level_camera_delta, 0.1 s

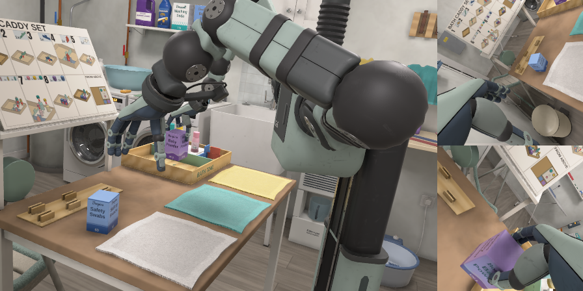R -97 299 1207, 0 100 1, -91 -1 41, 50, tips 12 8 105, 20 70 105, 5 70 105, -8 36 47. L -107 195 611, 0 100 0, 77 0 -64, 81, tips 13 10 103, 18 -89 104, 3 -89 105, -11 -90 102. Base. Camera 480, 3 25 97, 99 -12 0

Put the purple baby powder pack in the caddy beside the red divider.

R516498534500500500485t502524496i499488498m500489497r500500500 L500500500 B500500500
